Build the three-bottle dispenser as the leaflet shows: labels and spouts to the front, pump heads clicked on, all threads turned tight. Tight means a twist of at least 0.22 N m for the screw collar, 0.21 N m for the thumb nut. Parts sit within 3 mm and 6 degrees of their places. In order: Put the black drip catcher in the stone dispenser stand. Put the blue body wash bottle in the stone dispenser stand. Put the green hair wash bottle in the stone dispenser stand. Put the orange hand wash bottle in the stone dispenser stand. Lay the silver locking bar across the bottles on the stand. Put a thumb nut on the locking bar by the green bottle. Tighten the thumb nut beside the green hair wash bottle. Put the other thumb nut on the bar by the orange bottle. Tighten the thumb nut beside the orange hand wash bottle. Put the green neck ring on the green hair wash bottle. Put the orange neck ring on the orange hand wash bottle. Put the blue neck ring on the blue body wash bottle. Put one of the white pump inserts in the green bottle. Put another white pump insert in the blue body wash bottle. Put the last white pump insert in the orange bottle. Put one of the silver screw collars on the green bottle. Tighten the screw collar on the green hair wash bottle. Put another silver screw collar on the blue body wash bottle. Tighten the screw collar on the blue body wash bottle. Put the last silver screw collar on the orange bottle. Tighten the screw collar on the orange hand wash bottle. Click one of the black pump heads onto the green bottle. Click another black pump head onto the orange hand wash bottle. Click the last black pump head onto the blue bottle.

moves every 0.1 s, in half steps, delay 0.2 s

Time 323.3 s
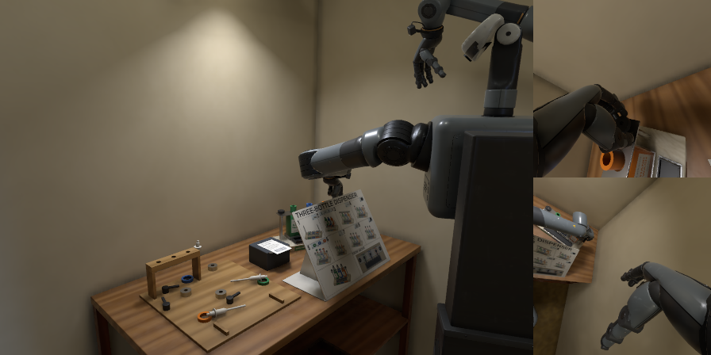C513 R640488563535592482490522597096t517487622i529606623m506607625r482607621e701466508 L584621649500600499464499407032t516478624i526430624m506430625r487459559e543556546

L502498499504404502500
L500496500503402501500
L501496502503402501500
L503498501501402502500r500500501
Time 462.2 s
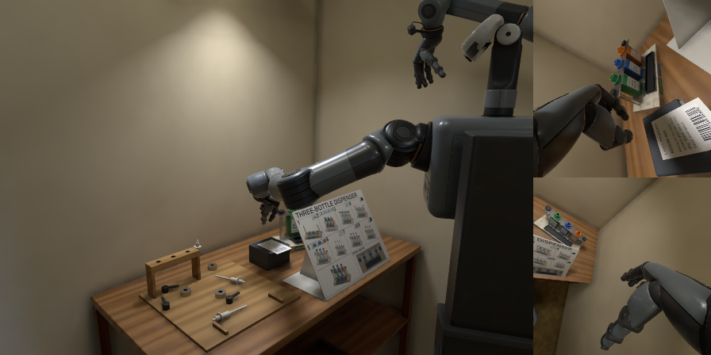C513 R640488563535592482490522597096t517487622i529606623m506607625r482607621e701466508 L504620591479593530443513419008t517472624i525438625m506456574r487460567e525559476

L471540407511494510500
L475538406511490510500e548516431
L480536406512486507500e554516432
L484536405512482507500e561518437
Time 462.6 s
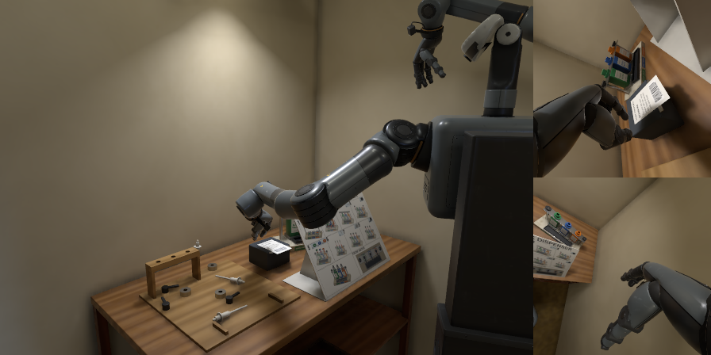C513 R640488563535592482490523597096t517487622i529606623m506607625r482607621e701466508 L496628571473589538442516420007t517471624i525437625m506456575r487460567e534565461

L486536404511480510500e577532443
L490536407511478510500e589542454
L492538407511478510500e588536460
L492534424508480509500e561518473
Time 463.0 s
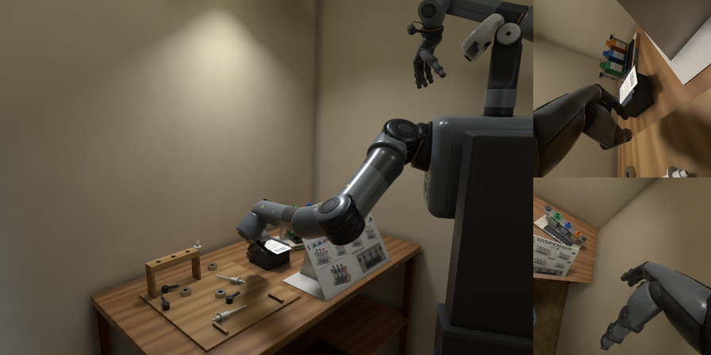C513 R640488563535592482490522597096t517487622i529606623m506607625r482607621e701466508 L491635550462583541451520415008t517471624i525437625m506456575r487459567e548570447

L490530452504486507500e532508487
L491522475502492503500
hold
hold
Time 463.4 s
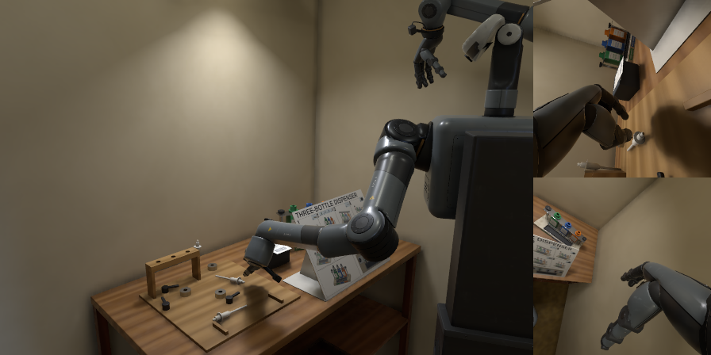C513 R641488563535592482490522597096t517487622i529606623m506607625r482607621e701466508 L488642534451577540462523410008t517471624i525437625m506456575r487459567e562575441

hold
hold
L487514506500506500500
L475530514500512500500
